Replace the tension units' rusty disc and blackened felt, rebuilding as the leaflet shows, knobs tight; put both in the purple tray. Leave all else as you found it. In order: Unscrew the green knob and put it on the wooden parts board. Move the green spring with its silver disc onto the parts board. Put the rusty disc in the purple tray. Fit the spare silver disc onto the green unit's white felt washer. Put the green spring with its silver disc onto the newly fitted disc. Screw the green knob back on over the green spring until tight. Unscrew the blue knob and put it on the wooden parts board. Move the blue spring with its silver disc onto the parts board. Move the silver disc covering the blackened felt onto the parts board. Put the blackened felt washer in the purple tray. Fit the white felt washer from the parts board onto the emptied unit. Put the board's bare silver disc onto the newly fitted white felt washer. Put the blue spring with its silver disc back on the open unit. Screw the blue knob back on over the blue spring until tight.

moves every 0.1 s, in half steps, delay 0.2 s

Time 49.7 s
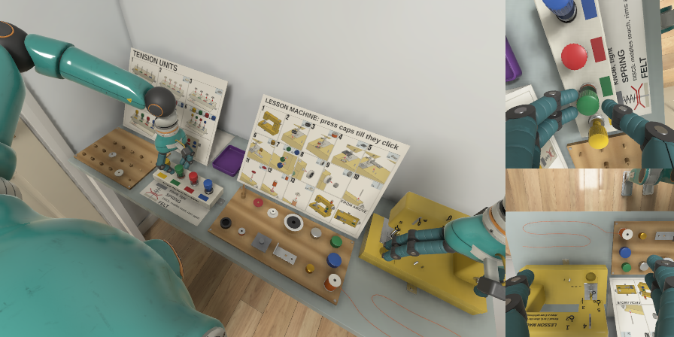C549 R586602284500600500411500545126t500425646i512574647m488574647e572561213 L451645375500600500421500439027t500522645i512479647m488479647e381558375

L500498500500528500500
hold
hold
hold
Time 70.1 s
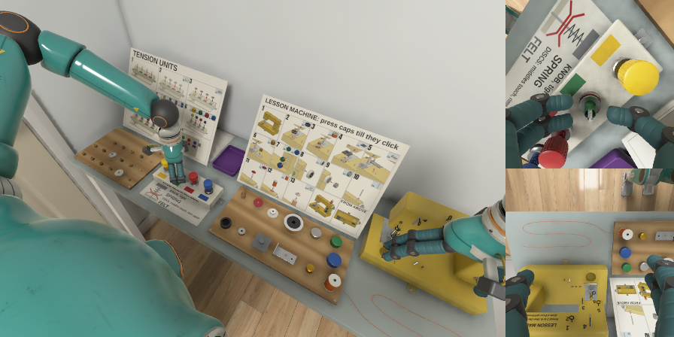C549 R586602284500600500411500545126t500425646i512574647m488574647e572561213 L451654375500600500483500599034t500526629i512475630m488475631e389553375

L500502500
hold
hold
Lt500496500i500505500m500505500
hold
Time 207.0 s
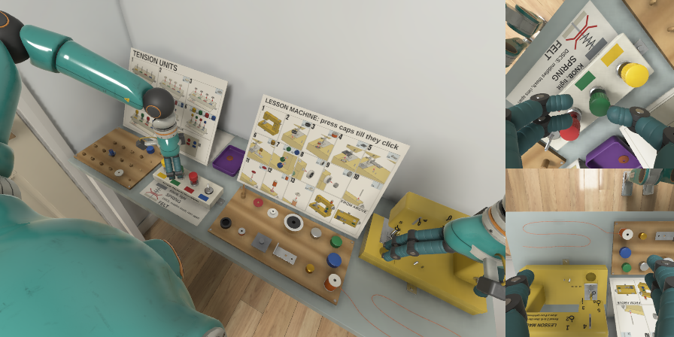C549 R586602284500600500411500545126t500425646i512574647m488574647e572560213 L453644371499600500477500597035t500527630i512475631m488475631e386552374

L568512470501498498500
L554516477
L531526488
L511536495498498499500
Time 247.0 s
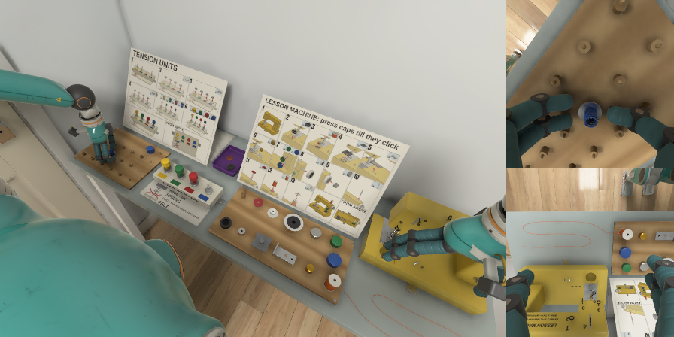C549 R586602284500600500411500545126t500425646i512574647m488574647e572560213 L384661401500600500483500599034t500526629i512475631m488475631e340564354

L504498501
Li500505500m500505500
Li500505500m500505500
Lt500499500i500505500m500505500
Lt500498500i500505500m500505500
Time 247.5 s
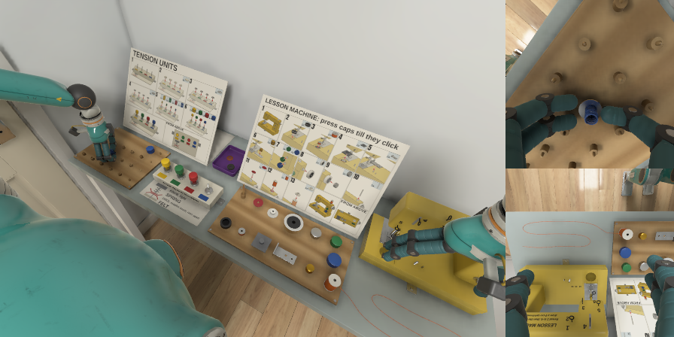C549 R586602284500600500411500545126t500425646i512574647m488574647e572560213 L385661401500600500483500599023t500520630i512480631m488480631e340564354

Lt500497500i500505500m500505500
Lt500497500i500505500m500505500
Lt500501500i500501500m500505500
Lt500500499i500501499m500501499
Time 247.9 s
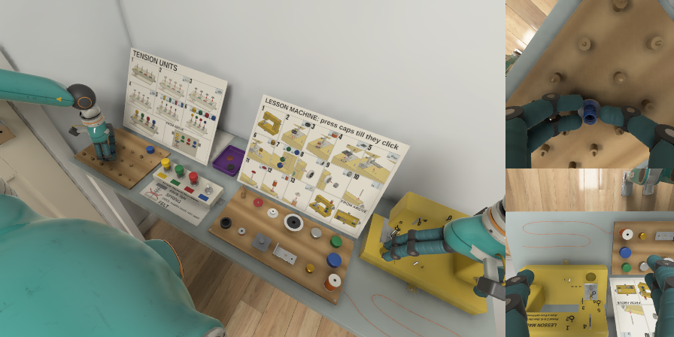C549 R586602284500600500411500545126t500425646i512574647m488574647e572560213 L385661401500600500483500599016t500518630i512485631m488485631e340564354

Lt500498499i500501499
Lt500497499i500502499m500501499
hold
hold
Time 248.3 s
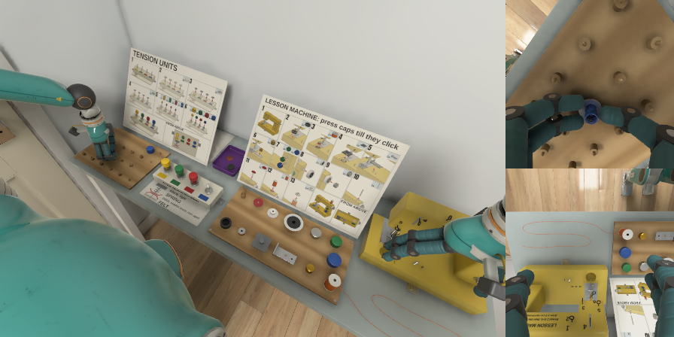C549 R586602284500600500411500545126t500425646i512574647m488574647e572560213 L385661401500600500483500599015t500518629i512486631m488487630e340564354

L500490500
L501480498
L514470495
L528466488
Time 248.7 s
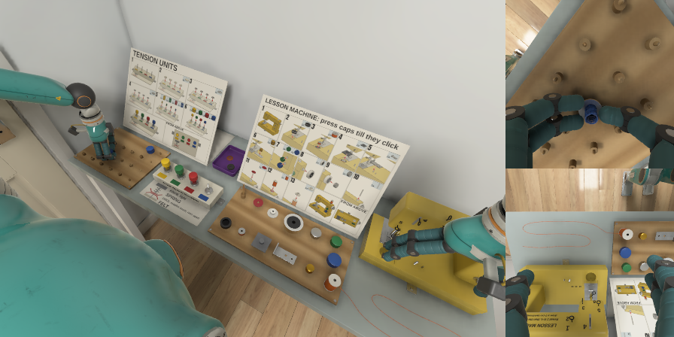C549 R586602284500600500411500545126t500425646i512574647m488574647e572560213 L385659401500600500483500599014t500518630i512486631m488487631e340564354

L552466479
L572470468
L586472463
L594476459e541486532
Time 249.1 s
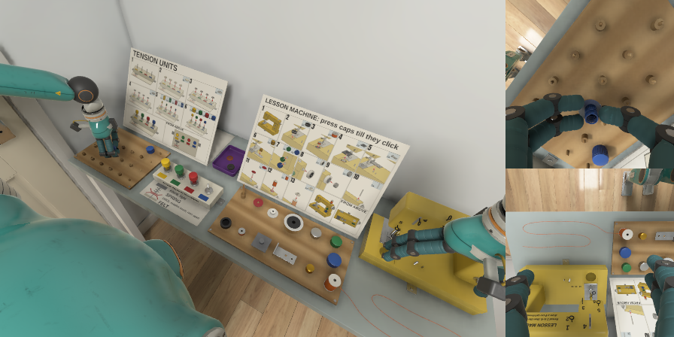C549 R586602284500600500411500545126t500425646i512574647m488574647e572560213 L393652398500600501483499599014t500518630i512486631m488487631e340563354

L596478459
L596478459
L596480459
L595486458
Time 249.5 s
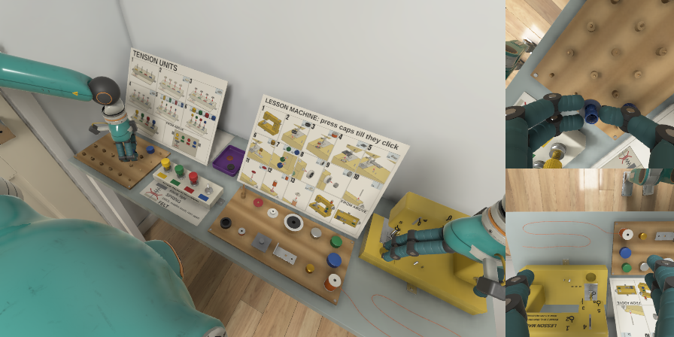C549 R586602284500600500411500545126t500425646i512574647m488574647e572561213 L413647389500600501483499599014t500518630i512486631m488487631e348560360

L598486457e581484539
L598486457e586484535
L596488459e589486530
L596492459e590488526
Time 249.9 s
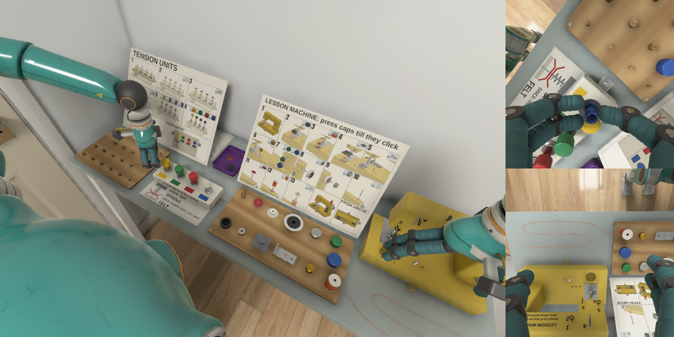C549 R586602284500600500411500545126t500425646i512574647m488574647e572561213 L434644379500600501483499599014t500518630i512486631m488487631e363557369

L598492460
L595498458
L592500458
L587504462
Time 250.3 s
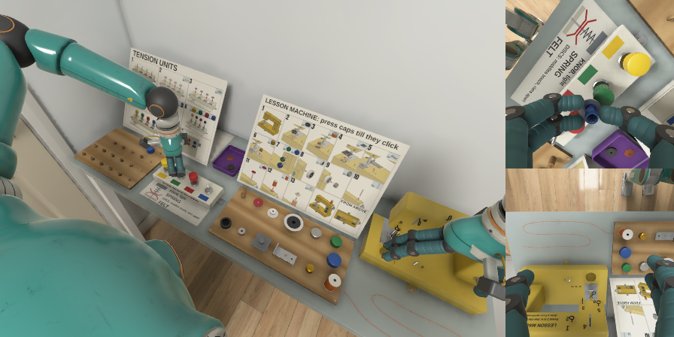C549 R586602284500600500411500545126t500425646i512574647m488574647e572561213 L455642370500600500483500599014t500518630i512486631m488487631e384555375

L571512470
L554518477e561506497
L529520487
L511520495
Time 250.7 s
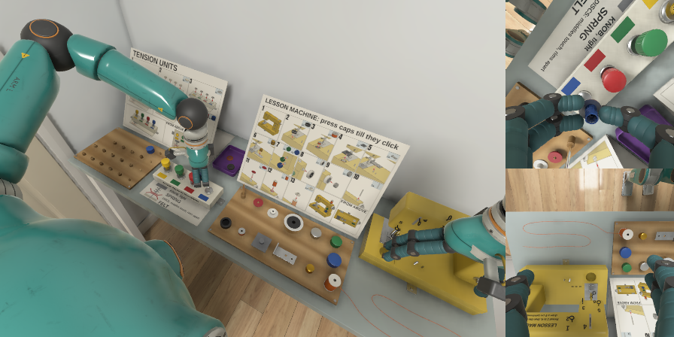C549 R586602284500600500411500545126t500425646i512574647m488574647e572561213 L473644362500600500483500599014t500518630i512486631m488487631e403556376

L503512500
hold
hold
hold
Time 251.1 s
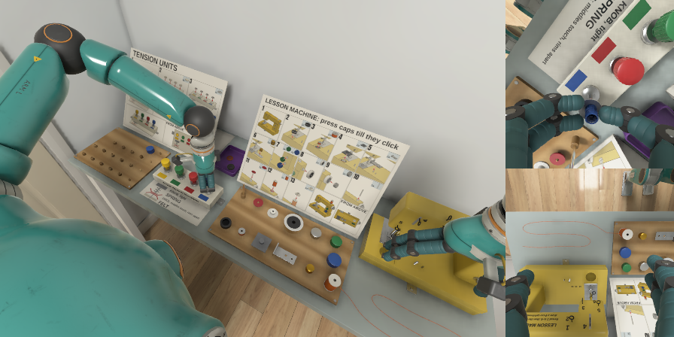C549 R586602284500600500411500545126t500425646i512574647m488574647e572561213 L475647361500600500483500599014t500518630i512486631m488487631e408558376

L499502502
L499504502
L499506502
L500508500
L500510500
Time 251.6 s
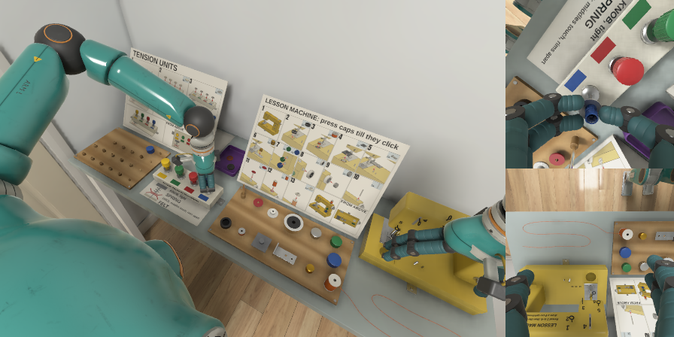C549 R586602284500600500411500545126t500425646i512574647m488574647e572561213 L475648361500600500483500599014t500518630i512486631m488487631e408558376

L500510500
L500506500
L500502500
hold
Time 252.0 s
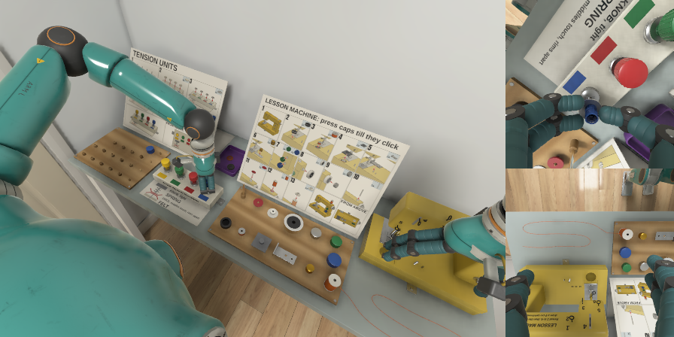C549 R586602284500600500411500545126t500425646i512574647m488574647e572561213 L475650361500600500483500599014t500518630i512486631m488487631e409559376

hold
L500508500
L500514500
L500520500
L500522500
L500520500
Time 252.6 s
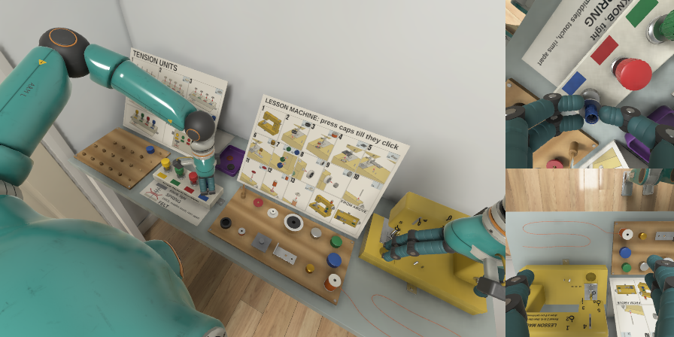C549 R586602284500600500411500545126t500425646i512574647m488574647e572561213 L475651361500600500483500599014t500518630i512486631m488487631e409560376

L500516500
hold
L500502500
hold
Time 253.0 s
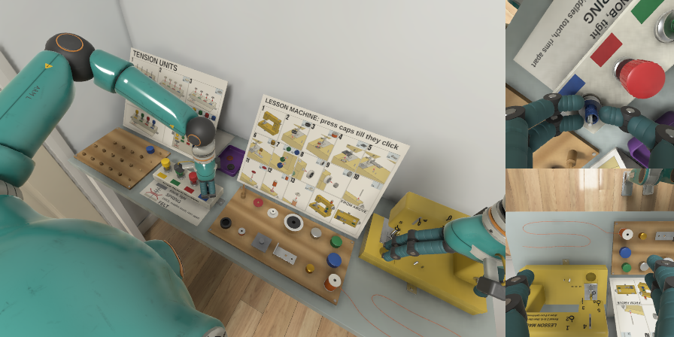C549 R586602284500600500411500545126t500425646i512574647m488574647e572561213 L475655361500600500483500599014t500518630i512486631m488487631e410563377

hold
Lt500499500i500501500m500501500
L500498500t500499500i500501500m500501500
Lt500502500i500498500m500498500
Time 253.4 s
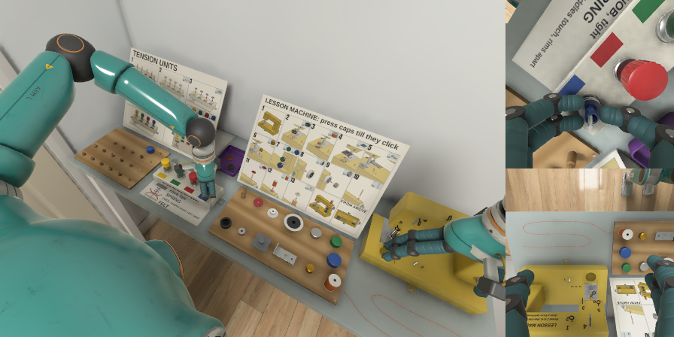C549 R586602284500600500411500545126t500425646i512574647m488574647e572561213 L475656361500600500483500599014t500518630i512486631m488487631e410563377

L500496500t500503500i500497500m500497500
L500490500t500505500i500495500m500495500
L500484500t500508500i500490500m500489500
L500476500t500506500m500491500
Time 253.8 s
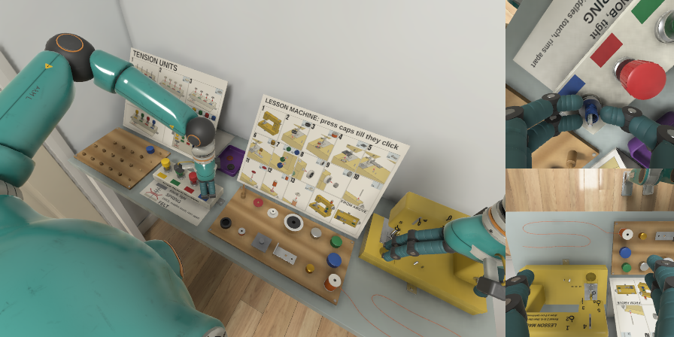C549 R586602284500600500411500545126t500425646i512574647m488574647e572561213 L475655361500600500483500599018t500520630i512484631m488485631e410562377

L500470500
L500474500t500501500
L500480500
hold
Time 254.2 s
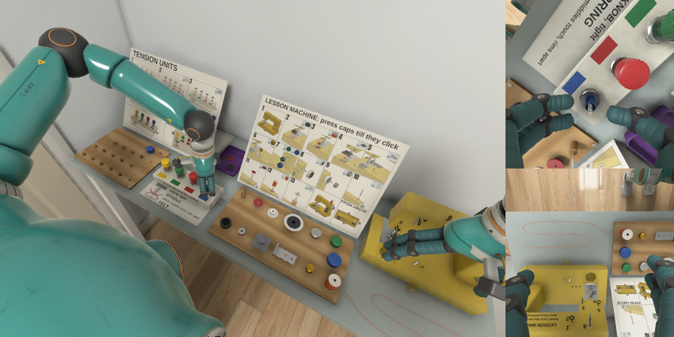C549 R586602284500600500411500545126t500425646i512574647m488574647e572561213 L475649361500600500483500599034t500526630i512476631m488476631e409560376

hold
L500500500
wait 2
Lt500505506i500494506m500494506
Lt500520515i500479514m500479514
Lt500537516i500462516m500462516
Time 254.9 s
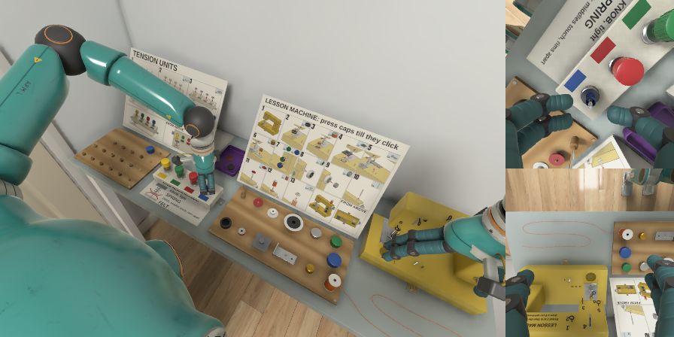C549 R586602284500600500411500545126t500425646i512574647m488574647e572561213 L475648361500600500483500599034t500527630i512475631m488475631e408558376

Lt500537510i500459509m500459509
Li500473502m500473502
Lt500515498i500488498m500488498
Lt500507498
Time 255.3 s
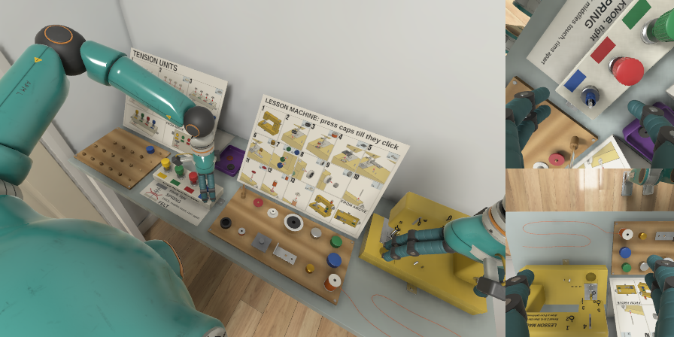C549 R586602284500600500411500545126t500425646i512574647m488574647e572561213 L475648361500600500483500599105t500561647i512438648m488438648e408559376

hold
L499498502t500496499i500504500m500504500
L496486502t500488500i500513500m500513500
L493474507t500488500
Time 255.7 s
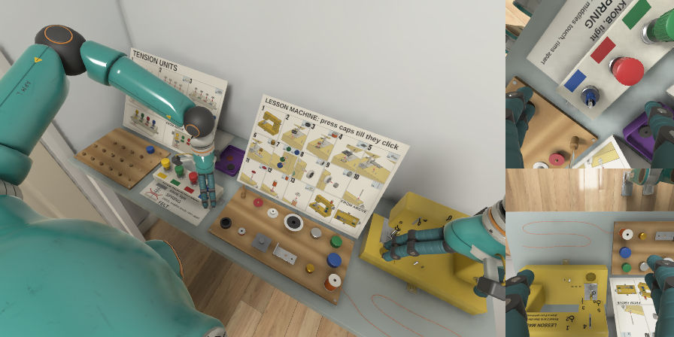C549 R586602284500600500411500545126t500425646i512574647m488574647e572561213 L475648361500600500483500599126t500574646i512427646m488427646e408559376

L483470513t500490500i500511500m500511500
L474472518t500493500i500512500m500511500
L471476523t500495500i500512500m500512500
L468480527t500495500i500512500m500512500
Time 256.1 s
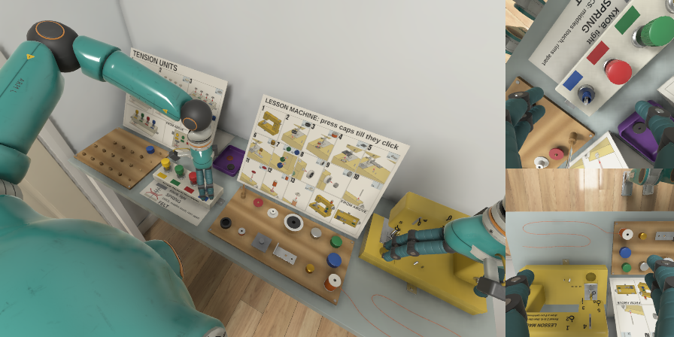C549 R586602284500600500411500545126t500425646i512574647m488574647e572561213 L473643363500600500483500599104t500561646i512440647m488440647e405556376

L466486527t500494500i500512500m500512500e462490497
L464488529t500492500i500512500m500512500e464492496
L464490529t500491500i500512500m500512500e466494495
L463496527t500491500i500512500m500512500
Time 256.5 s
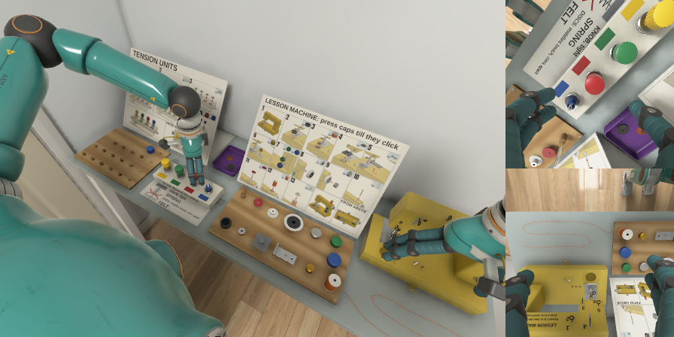C549 R586602284500600500411500545126t500425646i512574647m488574647e572561213 L466639368500600500483500599083t500555646i512455647m488454647e396554376

L464494529t500491500i500512500m500512500
L463496530t500491500i500505500m500506500
L464498529t500489500i500505500m500505500
L464498529t500488500i500504500m500504500
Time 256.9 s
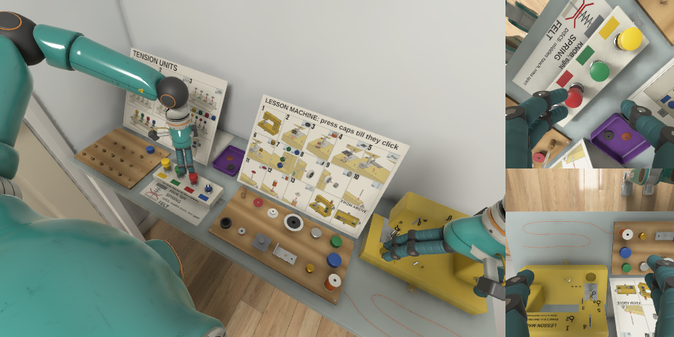C549 R586602284500600500411500545126t500425646i512574647m488574647e572561213 L459637375500600500483500599058t500544646i512469647m488469647e387554375

L463498530t500488500
L462500529t500493498i500507498m500508498
L463502527t500496499i500501500m500501500
L464504529
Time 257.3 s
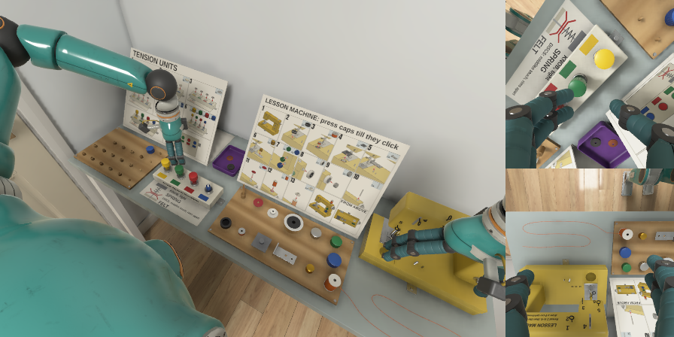C549 R586602284500600500411500545126t500425646i512574647m488574647e572561213 L451636381500600500483500599039t500530646i512474647m488474647e379555374

L464504529
L464504529
L464504529
L464506529
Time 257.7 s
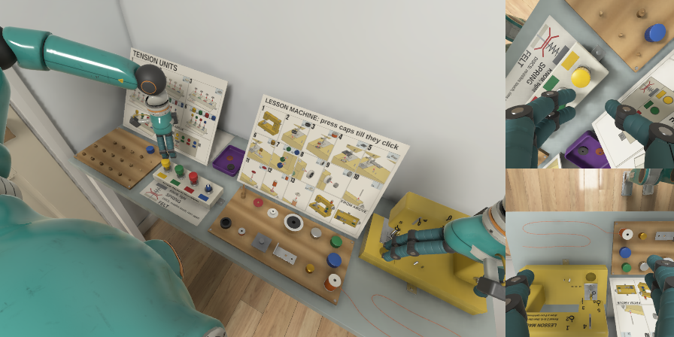C549 R586602284500600500411500545126t500425646i512574647m488574647e572561213 L443637387500600500483500599034t500526645i512476647m488476647e373556372

L464508529e477500491
L464510529
L464508529
L463512527
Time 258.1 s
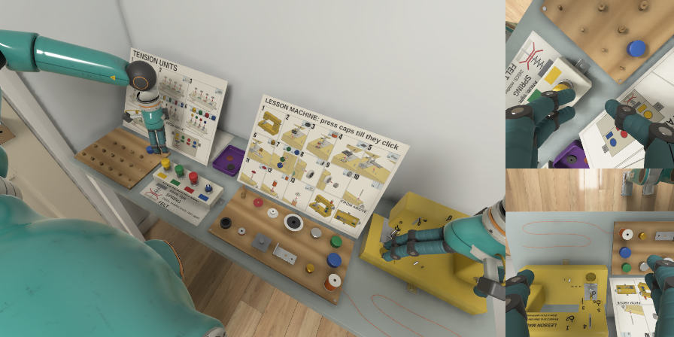C549 R586602284500600500411500545126t500425646i512574647m488574647e572561213 L435638394500600500483500599034t500526645i512476647m488475647e367557370

L464512529
L464514529
L466516527
L468520527
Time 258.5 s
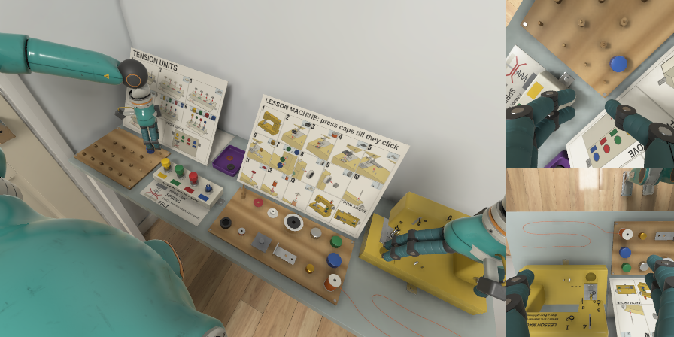C549 R586602284500600500411500545126t500425646i512574647m488574647e572561213 L428640399500600500483500599034t500526645i512476647m488475647e363559369

L470522525
L470526525
L476532520
L481534516
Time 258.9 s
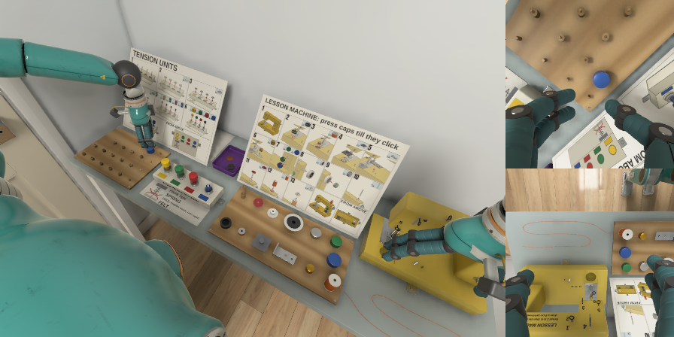C549 R586602284500600500411500545126t500425646i512574647m488574647e572561213 L420645406500600500483500599034t500526645i512476647m488475647e360561368

L489530509
L496524502
L500514500
L500504500
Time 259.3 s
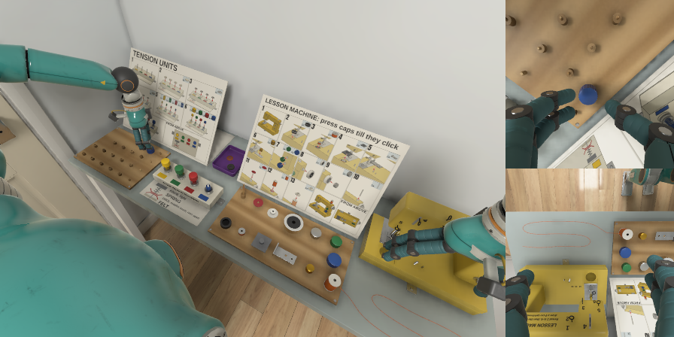C549 R586602284500600500411500545126t500425646i512574647m488574647e572561213 L416652409500600500483500599034t500526645i512476647m488475647e359564369

hold
hold
L500502500
L501506498
L501512498e506500505
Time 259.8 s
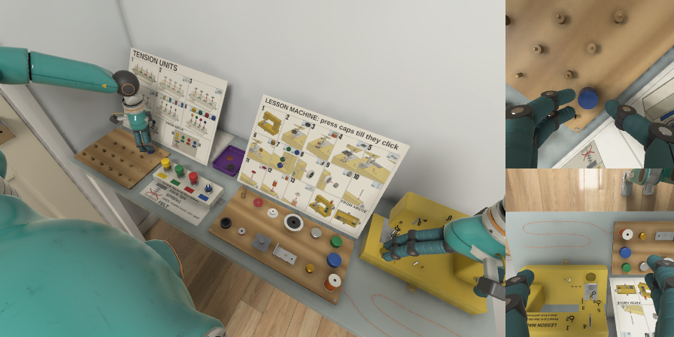C549 R586602284500600500411500545126t500425646i512574647m488574647e572561213 L416653409500600500483500599034t500526645i512476647m488475647e360565369

L500516500e508498506
L502516501
L500516500
hold
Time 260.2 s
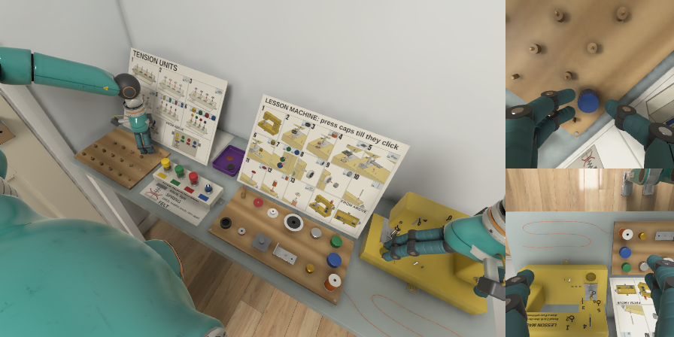C549 R586602284500600500411500545126t500425646i512574647m488574647e572561213 L416656409500600500483500599034t500526645i512476647m488475647e361565370

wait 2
Lt500496500i500505500m500505500
hold
Lt500496500i500505500m500505500
Lt500496501i500505500m500505500
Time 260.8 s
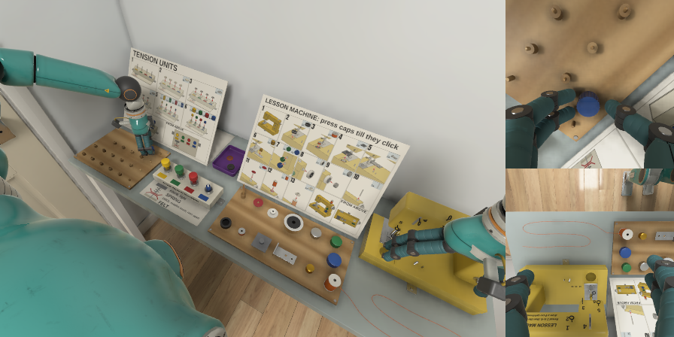C549 R586602284500600500411500545126t500425646i512574647m488574647e572561213 L416658409500600500483500599032t500526645i512476647m488476647e361565370

Lt500496501i500505500m500505500
Lt500495500i500505500m500505500
Lt500497500i500505500m500502500
Lt500497499i500502499m500502499
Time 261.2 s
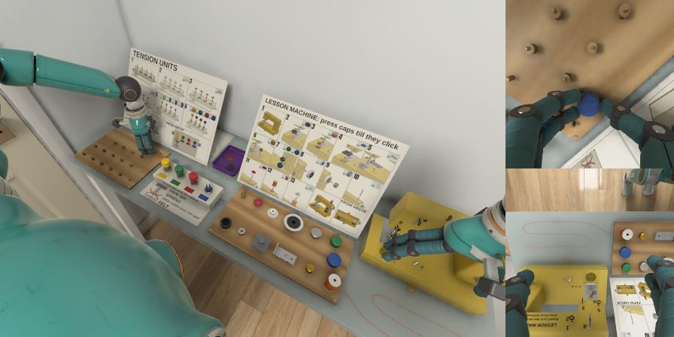C549 R586602284500600500411500545126t500425646i512574647m488574647e572561213 L416658409500600500483500599021t500520646i512483647m488482647e361565370

Lt500492497i500505498m500506498
Lt500489496i500507497m500508497
hold
Lm500509497
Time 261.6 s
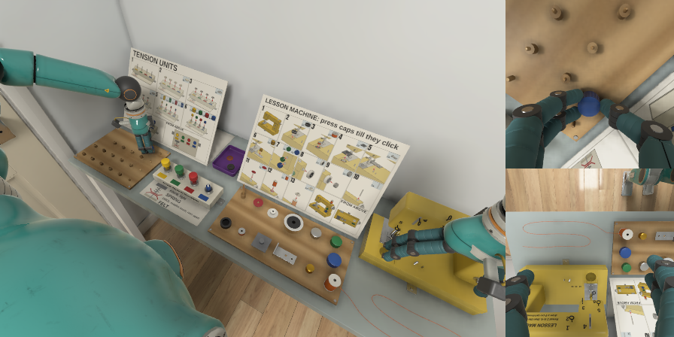C549 R586602284500600500411500545126t500425646i512574647m488574647e572561213 L416658409500600500483500599018t500519646i512485647m488483647e361565370

hold
hold
L500490500500498500500
L503478500500494500500
L510462493500488500500
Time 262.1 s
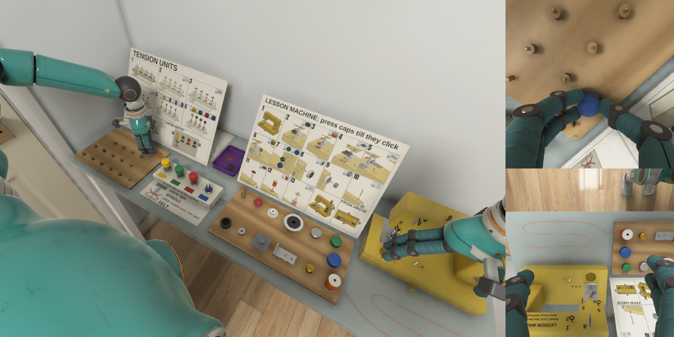C549 R586602284500600500411500545126t500425646i512574647m488574647e572561213 L416658409500600500483500599017t500518646i512485646m488484647e361565370

L520450482500482500500
L541444468500480500500
L561446453499480502500
L574456442497480500500
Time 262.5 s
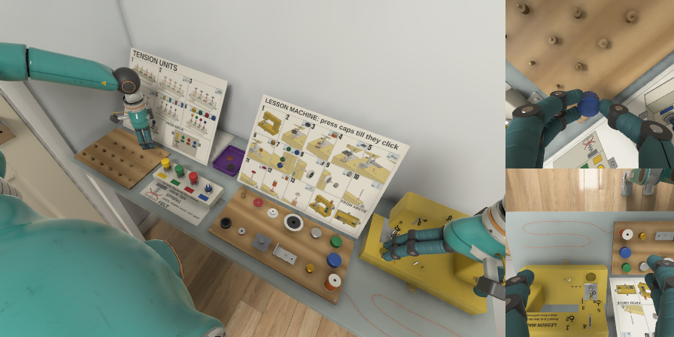C549 R586602284500600500411500545126t500425646i512574647m488574647e572561213 L419649407500600501473499596017t500518646i512485646m488484647e360563369

L579466439498478499500e542474510
L581474435500478500500
L581480435500480500500
L584486435500480500500
